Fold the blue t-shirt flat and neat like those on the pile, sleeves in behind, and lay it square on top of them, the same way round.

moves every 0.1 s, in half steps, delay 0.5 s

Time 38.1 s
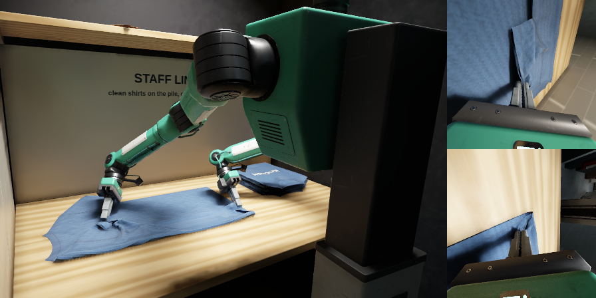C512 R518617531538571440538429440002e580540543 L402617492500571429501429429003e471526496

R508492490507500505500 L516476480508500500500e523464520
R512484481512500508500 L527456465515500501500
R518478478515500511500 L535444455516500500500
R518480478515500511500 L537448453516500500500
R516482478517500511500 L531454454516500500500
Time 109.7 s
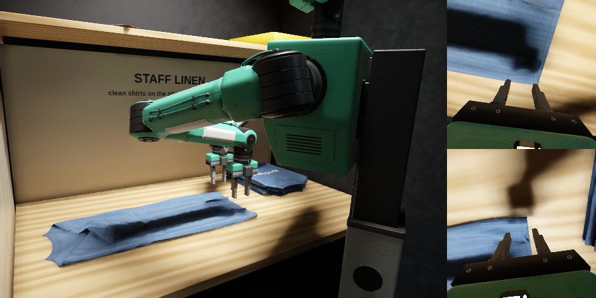C512 R497607572500600500584500554047e562496608 L519601517500600500584500554047e449527458

R515498501 L508498500500502500500 B501500506
R510498500500502500500 L508498498 B501500505
R506496501 L506498499502502500500 B501500503
B501500502
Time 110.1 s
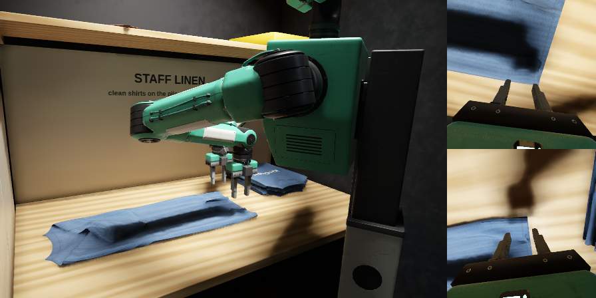C512 R496607571500600500584500555047e560496610 L519601517500600500584500554047e450528457

R503498497
L502500498
R502498498
hold
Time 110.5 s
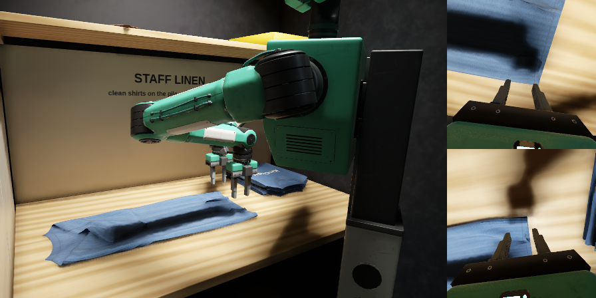C512 R496607571500600500584500554047e559496611 L519601517500600500584500555047e450528456

hold
hold
Re511520504
Re524540507 Le500500500
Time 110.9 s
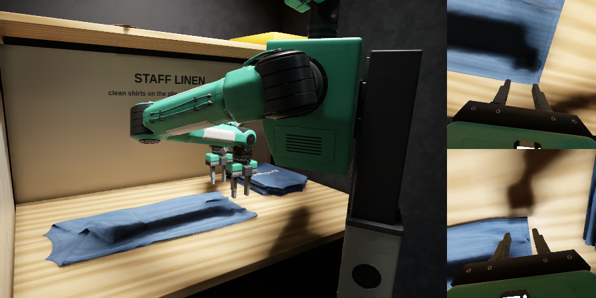C512 R496607571500600500584500554047e559496611 L519601517500600500584500554047e450528456

Re534554507
Re532550505
Re527548502
Re527550500
Re526550498
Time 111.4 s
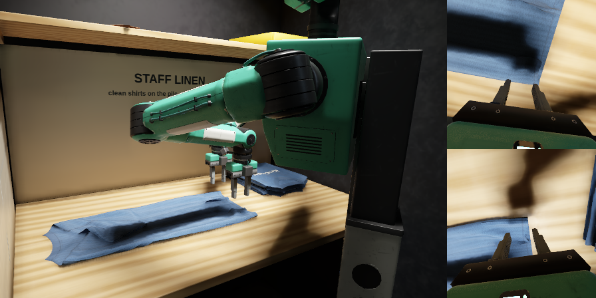C512 R496607571500600500584500554047e562500612 L519601517500600500584500554047e450528456

Re524548497
Re521548495
Re519544494
hold
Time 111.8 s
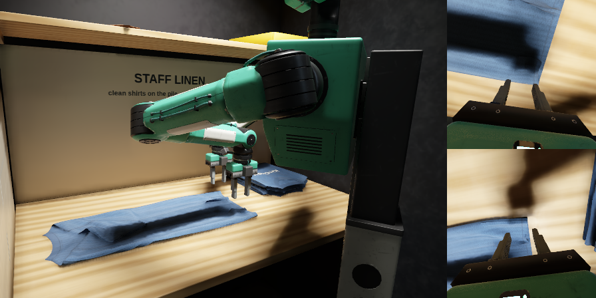C512 R496607572500600500584500554047e567508612 L519601517500600500584500554047e450528456

hold
hold
hold
R501504496 L508506500
